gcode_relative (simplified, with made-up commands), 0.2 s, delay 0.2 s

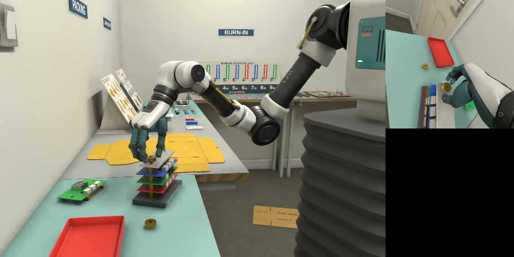R 499 -282 934, 0 0 -100, 92 40 0, 35, tips 15 22 124, 24 73 125, 6 71 125, -10 41 62, -22 40 55. Base. Camera 757 500 1190, -42 -88 -22, -90 43 0

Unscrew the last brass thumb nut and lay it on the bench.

G91 G1 X-0.3 Y0.3 Z-0.5 A0.0 B0.3 C-21.2 S35.7
M100 (ring) 0.0 -0.2 1.3
M100 (little) -0.2 0.3 1.2
